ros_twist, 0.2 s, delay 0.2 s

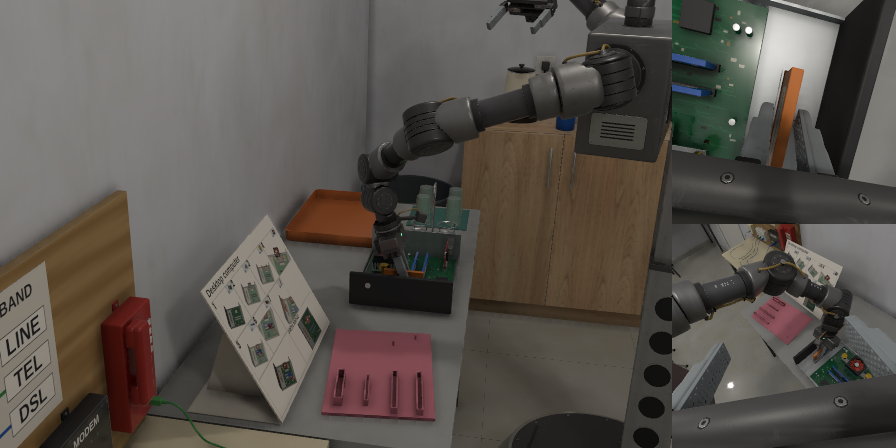R 332 25 668, 26 83 -50, 95 -30 -1, 110. L 492 253 71, -34 -9 -94, -23 97 -1, 21. Base. Camera -127 1975 893, 40 -85 -35, -90 -43 1

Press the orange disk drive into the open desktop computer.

right_twist: {linear: {x: 0.000, y: 0.000, z: 0.000}, angular: {x: 0.00, y: 0.00, z: 0.00}}
right_gripper: {position: 0.110}
left_twist: {linear: {x: -0.025, y: 0.002, z: 0.181}, angular: {x: 0.00, y: 0.00, z: 0.00}}
left_gripper: {position: 0.026}
cmd_vel: {linear: {x: 0.000, y: 0.000}, angular: {z: 0.00}}
